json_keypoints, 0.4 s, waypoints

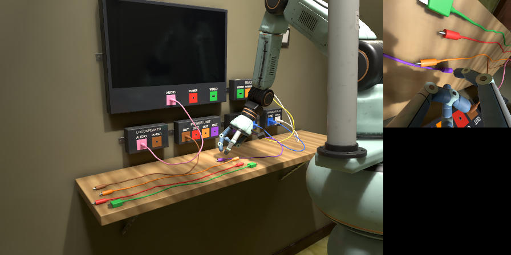R 437 68 840, 13 56 -82, 20 79 58, 34, tips 0 28 102, 20 11 147, -20 12 147. Base. Camera -368 763 1171, 81 -54 -22, -56 -83 -1
{"arm": {"points": [421.8, 0.3, 938.2, 432.2, 46.1, 824.5, 442.8, 89.0, 855.6], "thumb": [0.0, 28.4, 101.9], "index": [20.3, 11.2, 146.5], "middle": [-20.3, 11.6, 146.7]}, "base": [0.0, 0.0, 0.000]}

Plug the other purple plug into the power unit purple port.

{"arm": {"points": [421.6, 0.4, 934.6, 432.1, 46.1, 820.9, 442.7, 89.0, 852.0], "thumb": [0.0, 28.6, 102.0], "index": [20.3, 11.0, 146.7], "middle": [-20.2, 11.6, 146.7]}}
